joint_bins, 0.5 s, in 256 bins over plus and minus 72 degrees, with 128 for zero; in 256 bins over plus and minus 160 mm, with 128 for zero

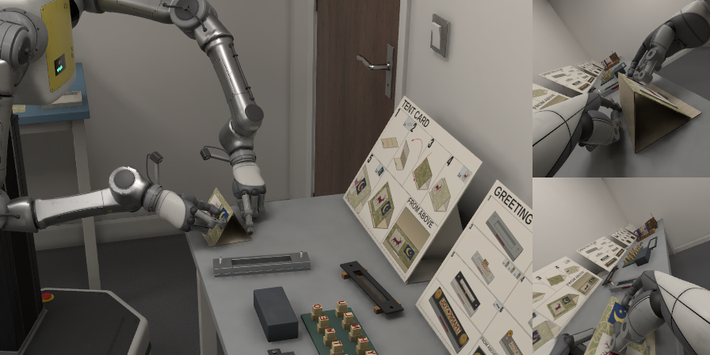R joints -12 16 -13 112 -36 -38 130, 568 -324 57, 85 38 -37, 41 -91 -1, 18, tips 16 28 122, 17 76 124, 7 49 68, -11 46 60. L joints 95 -1 -126 54 -133 -8 -101, 614 -232 -8, 3 -23 -97, -42 88 -22, 0, tips 27 -85 103, 30 -119 131, 5 -44 70, -11 -41 63. Torso joints 720. Base. Camera 832 -2085 969, -8 91 -42, 100 9 -1

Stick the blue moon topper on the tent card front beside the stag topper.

124 129 129 132 128 128 127 6 128 123 129 128 132 130 128 127 132 128 126 132 133 131 128 132 129 127 129 0 128 128 128 128 126 127 128 128 128 128 128 128 128 128 128 128
